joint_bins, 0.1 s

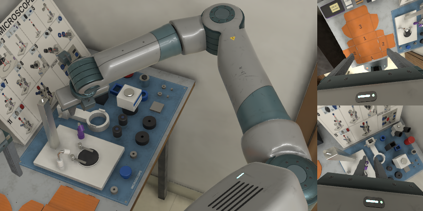R joints 95 50 -101 107 64 -79 87, 686 -334 940, 39 -19 -90, -44 -90 0, 30. L joints 98 18 -78 94 -82 104 -102, 589 33 1092, 0 0 -100, 0 -100 0, 128. Torso joints 689. Base. Camera 31 258 1969, 35 -54 -77, -84 -55 0

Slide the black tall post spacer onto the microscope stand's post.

127 137 129 124 130 141 103 104 128 128 128 128 128 128 128 255 128 128 128 128
